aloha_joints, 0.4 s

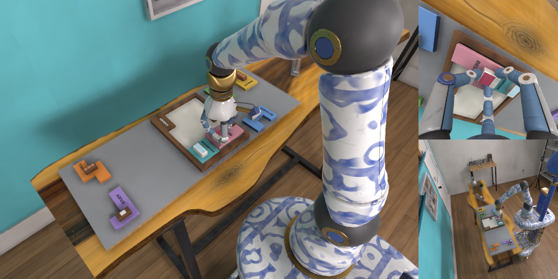R joints -12 14 -20 118 7 50 -101, 437 -34 64, -1 1 -100, 1 100 1, 28, tips 0 -21 145, 19 11 145, -19 11 145. Torso joints 590. Base. Camera 65 325 658, 49 -41 -77, -66 -75 -2
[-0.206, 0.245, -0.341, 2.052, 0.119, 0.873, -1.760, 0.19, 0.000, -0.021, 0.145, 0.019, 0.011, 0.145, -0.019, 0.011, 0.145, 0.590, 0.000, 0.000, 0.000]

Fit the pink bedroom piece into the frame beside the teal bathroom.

[-0.204, 0.258, -0.335, 2.071, 0.126, 0.841, -1.763, 0.09, 0.000, -0.014, 0.141, 0.002, 0.006, 0.137, -0.002, 0.005, 0.137, 0.590, 0.000, 0.000, 0.000]
